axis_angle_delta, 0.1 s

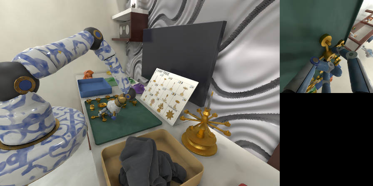R 352 256 798, -49 51 -71, -49 51 70, 36, tips 0 28 102, 22 12 148, -22 12 148. Base. Camera 203 -461 1255, 46 80 -39, 87 -48 4

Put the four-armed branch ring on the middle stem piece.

position: 0.0 0.0 -0.1; rotation: -0.73 -0.68 -0.07 0.2; gripper: 1.9; thumb: 0.0 0.0 0.0; index: -2.0 -0.6 -0.8; middle: 2.2 -0.8 -0.9
